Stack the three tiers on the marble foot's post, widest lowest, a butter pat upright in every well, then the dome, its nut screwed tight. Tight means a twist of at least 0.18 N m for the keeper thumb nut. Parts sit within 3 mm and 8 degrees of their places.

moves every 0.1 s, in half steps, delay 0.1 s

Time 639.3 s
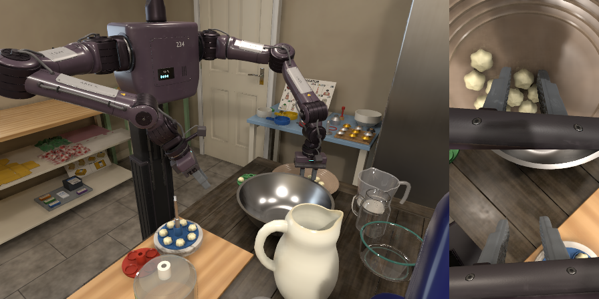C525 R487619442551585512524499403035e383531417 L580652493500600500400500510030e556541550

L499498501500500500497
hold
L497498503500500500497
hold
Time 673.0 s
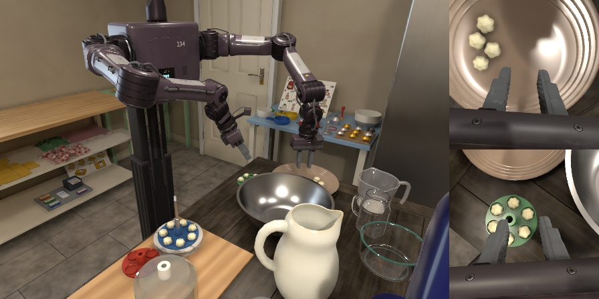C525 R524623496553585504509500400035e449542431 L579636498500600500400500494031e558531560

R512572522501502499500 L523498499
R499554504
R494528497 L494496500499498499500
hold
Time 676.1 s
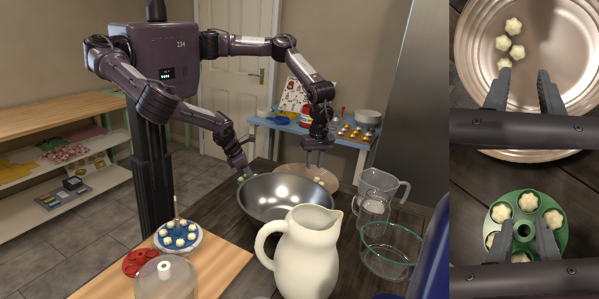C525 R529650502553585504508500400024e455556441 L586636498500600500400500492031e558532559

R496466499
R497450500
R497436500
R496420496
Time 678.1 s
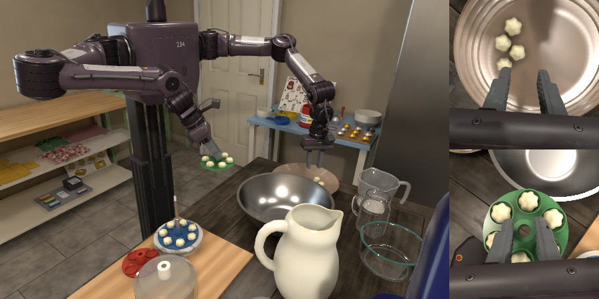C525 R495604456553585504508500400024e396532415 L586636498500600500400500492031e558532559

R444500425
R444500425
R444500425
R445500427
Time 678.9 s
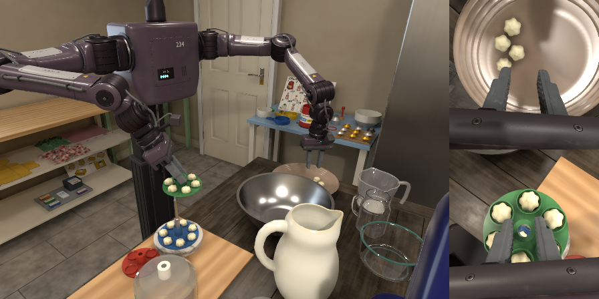C525 R472605424553585504508500400024e362532427 L586636498500600500400500492031e558532559

R481498479
R491498492
hold
hold
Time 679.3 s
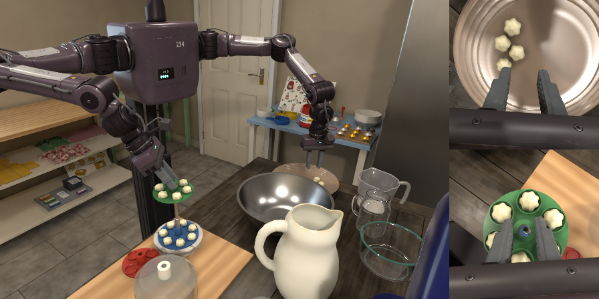C525 R468606418553585504508500400024e359532429 L586636498500600500400500492031e558532559

hold
hold
R499498504
R500498506
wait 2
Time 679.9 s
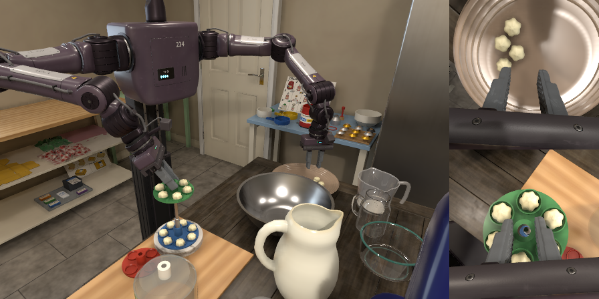C525 R468606418553585504508500400024e359532429 L586636498500600500400500492031e558532559

hold
R500506500
R500516500
R500520503499498499500
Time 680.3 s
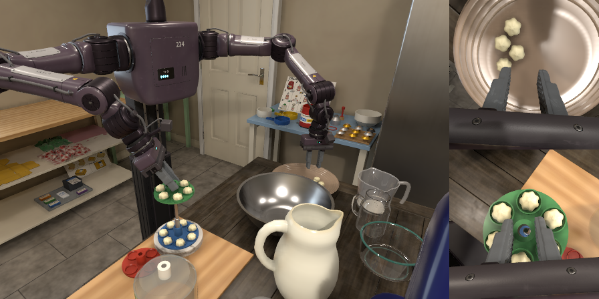C525 R468607418553585504508500400024e359532428 L586636498500600500400500492031e558532559

R500522503
R499522501500500500500
R497524503
R497530503
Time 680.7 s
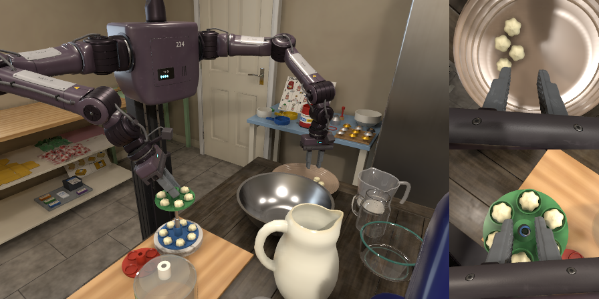C525 R468612418553585504508500400024e360533428 L586636498500600500400500492031e558532559

R499538501e517504488
R499546501e517502488
R499548501
R499542504
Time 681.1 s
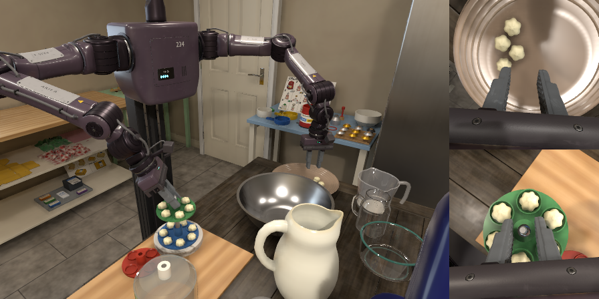C525 R468622418553585504508500400024e362534426 L586636498500600500400500492031e558532559

R499530501
R497524503
R497522503
R500522503
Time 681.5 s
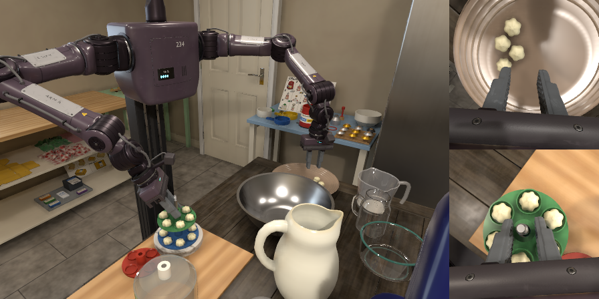C525 R468630418553585504508500400024e365535425 L586636498500600500400500492031e558532559

R499520501
R499520501
R497518503500500500511
R497510503
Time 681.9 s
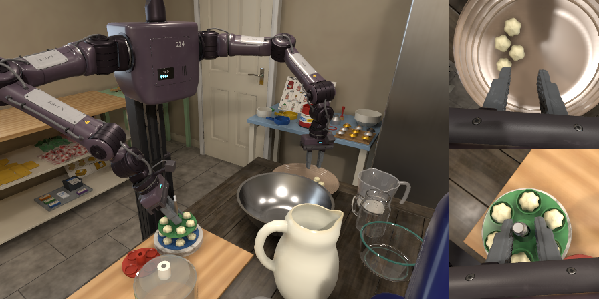C525 R468635418553585504508500400024e367537424 L586636498500600500400500492031e558532559

hold
hold
hold
hold
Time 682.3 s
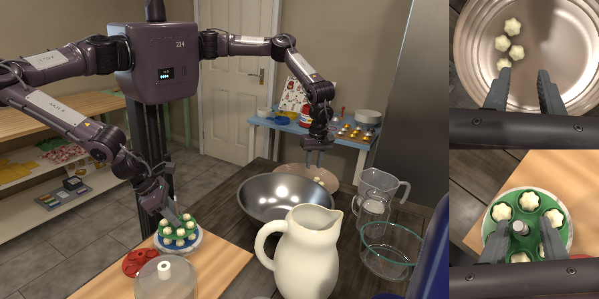C525 R468635418553585504508500400035e367537424 L586636498500600500400500492031e558532559

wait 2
R487478502
R473456499
R457436493
R446426485500496500500
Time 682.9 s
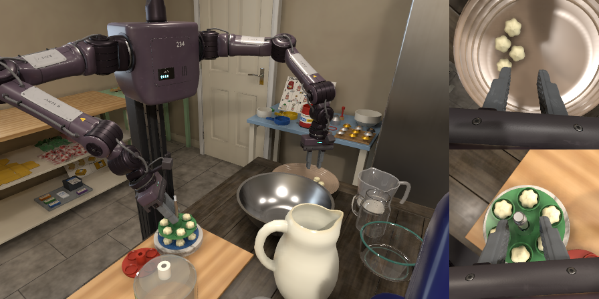C525 R466631418553585504508500400035e363536426 L586636498500600500400500493031e558532559

R439438462500490500500
R441460437500486500500
R449492422500482500500
R461524422500482500500
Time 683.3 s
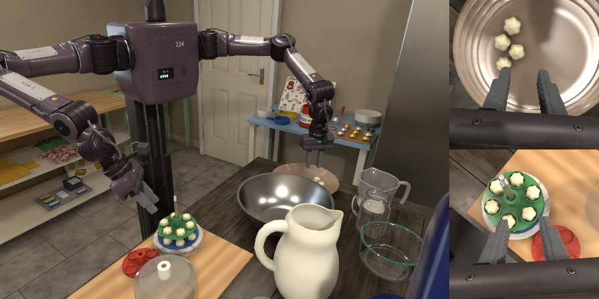C525 R453618409553585507514499401035e352532434 L586636498500600500400500492031e558532558

R474558446500488500500
R484580474500494500500
R491570492
R496548502
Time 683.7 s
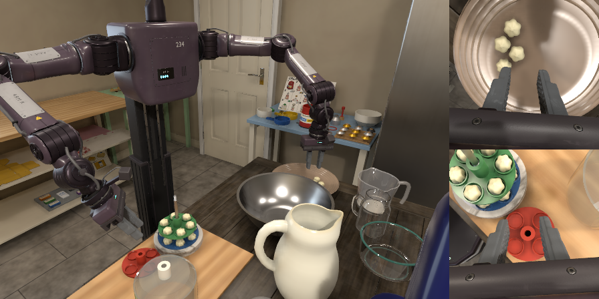C525 R447629396552585513524500403035e358534430 L586636498500600500400500493031e558532558

R499522504499500501500
hold
hold
hold
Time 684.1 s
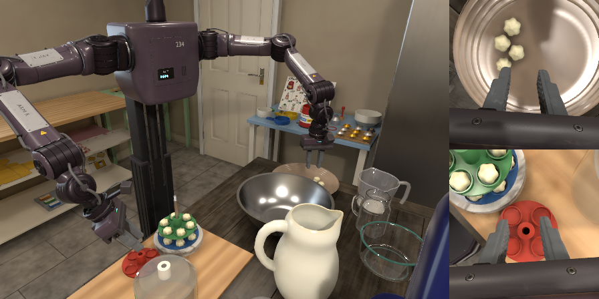C525 R446636396551585513525500403035e360536428 L586636498500600500400500492031e558532559

R500516503
R500532503e521504487
R497536503
R500532500
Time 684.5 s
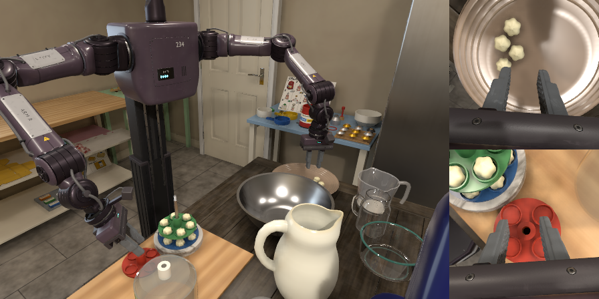C525 R447641396551585513525500403035e362536427 L586636498500600500400500492031e558532559

R499530504
R500522503
R497512503
hold
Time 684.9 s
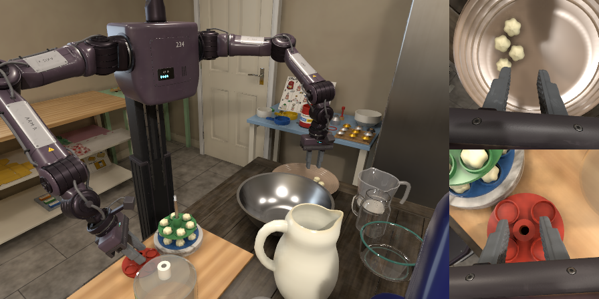C525 R446647396551585513525500403035e365538425 L586636498500600500400500492031e558532559

R500498503
R500498503500500500485
hold
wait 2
R500500503
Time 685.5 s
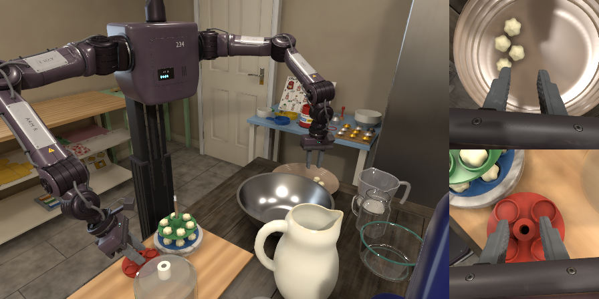C525 R446647396551585513525500403035e365538425 L586636498500600500400500492031e558532559

hold
hold
hold
R500474503499500499494
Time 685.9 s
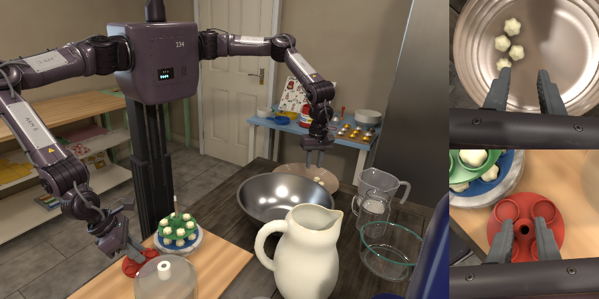C525 R446647396551585513525500403024e365538425 L586636498500600500400500492031e558532559

R500446503
R502416504500500500500
R505396513
R513388524
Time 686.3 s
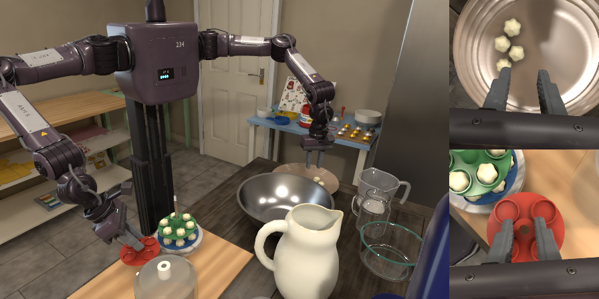C525 R447634396552585512524499403024e360535428 L586636498500600500400500492031e558532559

R524392533
R537404548 L500500503
R549418562
R558438576
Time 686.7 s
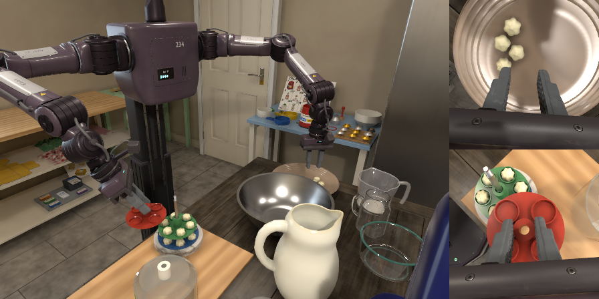C525 R453611405552585512524499403024e354532432 L586636498500600500400500492031e558532559

R565458586
R567476590
R568488591e547496465
R569494593e560494460
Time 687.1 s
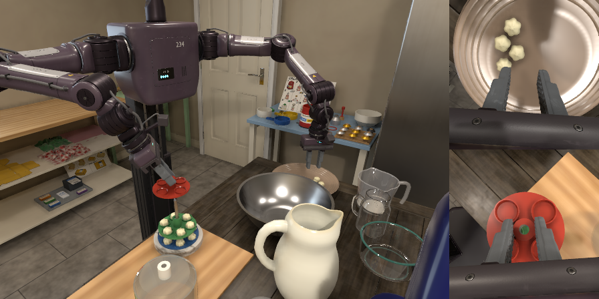C525 R467604424551585513524500403024e358532429 L586636498500600500400500492031e558532558

R569498593e572498455
R568500591e584500458
R567500593e596502462
R568498594e609500465
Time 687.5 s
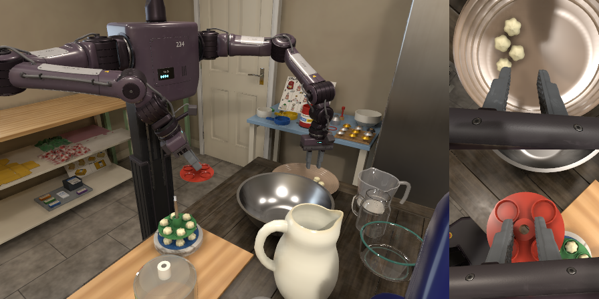C525 R483604444551585513524500403024e373531420 L586636498500600500400500492031e558532558

R568498591
R568498591
R568500591
R565502591
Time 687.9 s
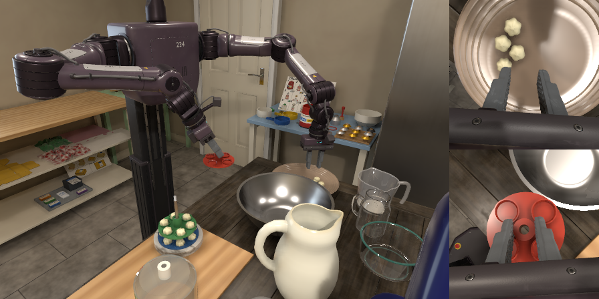C525 R499604464551585513524500403024e399531414 L586636498500600500400500492031e558532559

R565504591e628504519
R565512591e626508533
R564524587e615518542
R558544582
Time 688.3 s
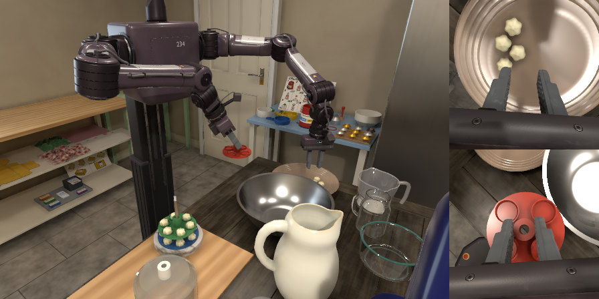C525 R515607485551585513524500403024e428533419 L586636498500600500400500492031e558532559

R550562572
R540580557
R528594543
R518602528
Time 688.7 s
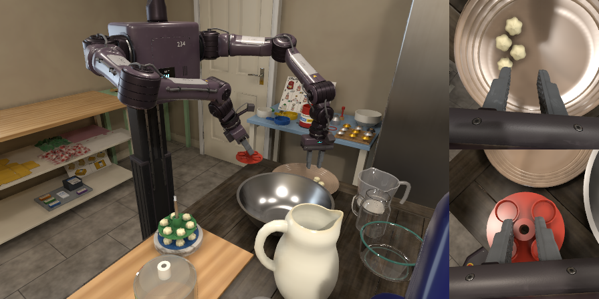C525 R525620498551585513524500403024e447542430 L587637498500600500400500492031e558532559

R509602514
R502582504
R496556499
R494528497
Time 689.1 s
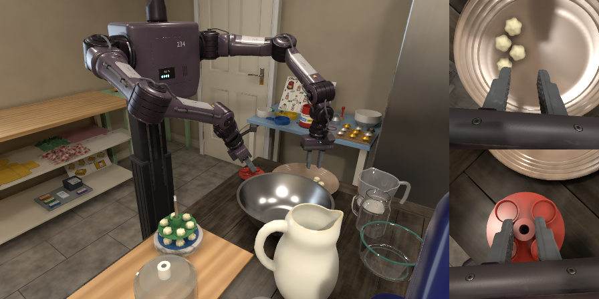C525 R529642503551585513524500403024e451553436 L586636498500600500400500492031e558532559

hold
hold
hold
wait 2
R494500497
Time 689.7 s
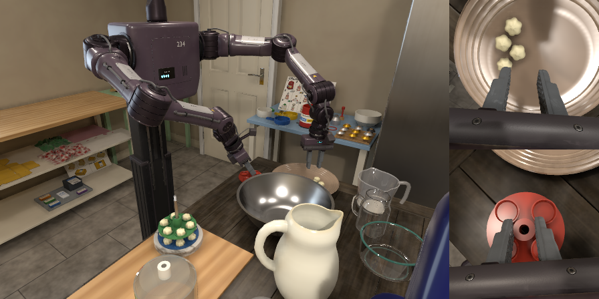C525 R529644503551585513525500403024e450555437 L586636498500600500400500492031e558532559

hold
R496498499
hold
hold
R497510500
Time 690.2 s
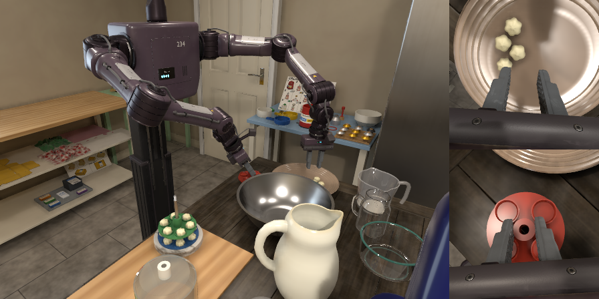C525 R528644502551585513525500403024e450555437 L586636498500600500400500492031e558532559

R497522500
R497522500
R497516500500500500511
R494510500
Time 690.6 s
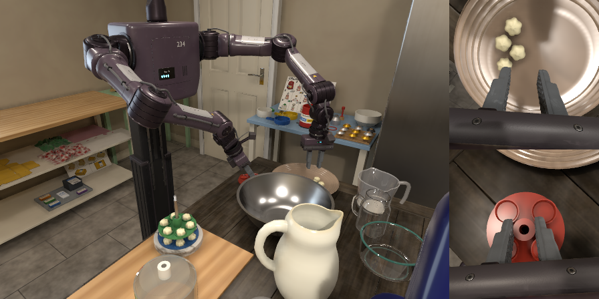C525 R528648502551585513524500403024e450557438 L586637498500600500400500492031e558532559

hold
hold
hold
hold
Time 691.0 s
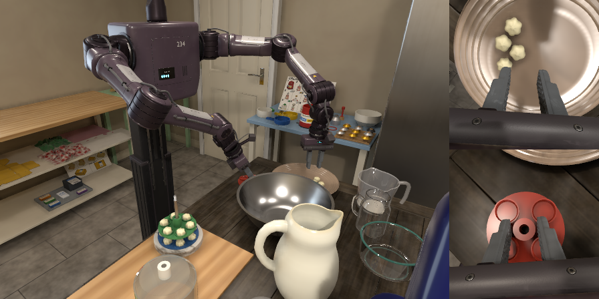C525 R528650502551585513524500403035e450558438 L586636498500600500400500492031e558532559

hold
hold
R497474500 L509498508500504500500
R497444500 L522502518501510499500
R496418496e501458482 L528518523501512499500
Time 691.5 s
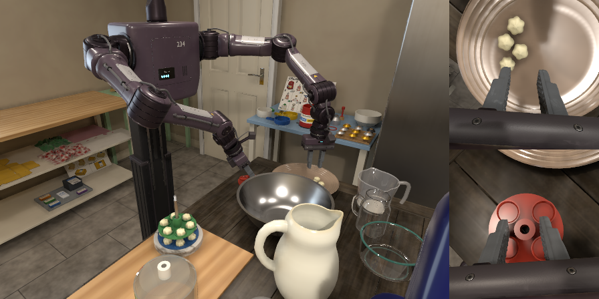C525 R528648502551585513524500403035e450557437 L587637499500600500400500494031e558532559

R491404489e495450476 L528534523500510500500
R479404472e478446463 L516536515500506500500
R465414453 L504528504
R451438432 L497514500
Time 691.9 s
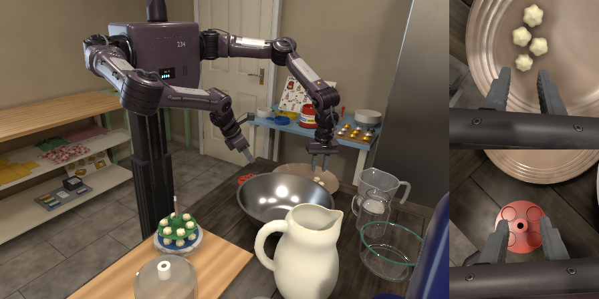C525 R525626498552585513524500403035e447546431 L594644503500600500400500501031e558535557

R442462421
R438482414
R436496413
R438502414
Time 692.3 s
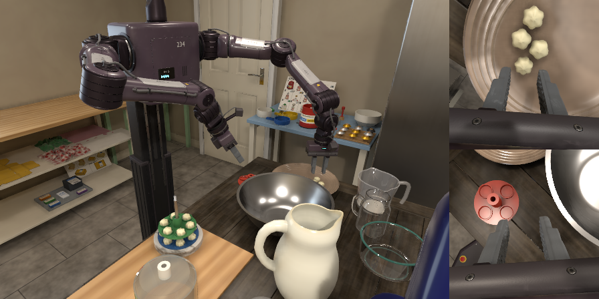C525 R515618482551585513524500403035e430539420 L594645503500600500400500501031e558536557

R439502413
R438502411e396482488
R436502413 L496498502
R438500414
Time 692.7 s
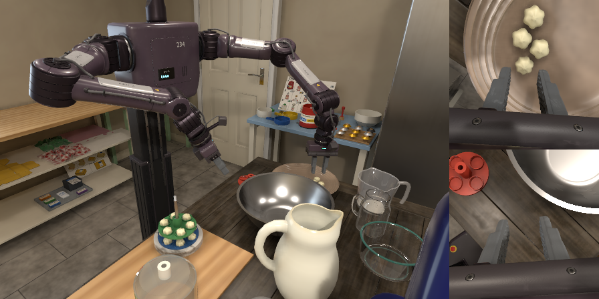C525 R500619460551585513524500403035e405536415 L594645503500600500400500501031e558536557

R441502417
R453502434
R467500456500500500500
R484500479
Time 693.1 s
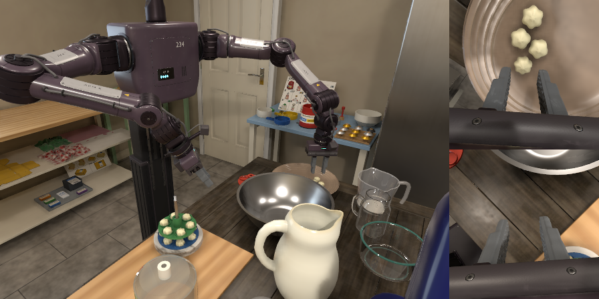C525 R488619444552585513524500403035e385534417 L593645503500600500400500501031e558536557

hold
R499500501
hold
hold
